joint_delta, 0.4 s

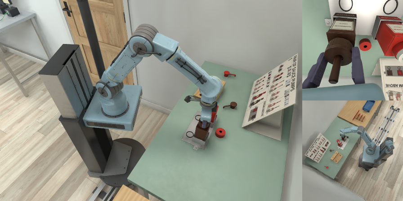R joints 23 31 13 99 -25 58 -16, 561 -125 158, 1 -1 -100, 9 100 -1, 48. Torso joints 570. Base. Camera 434 -776 925, -14 68 -72, 99 15 -4

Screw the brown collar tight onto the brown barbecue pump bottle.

R421525379457578521930491 B500500500
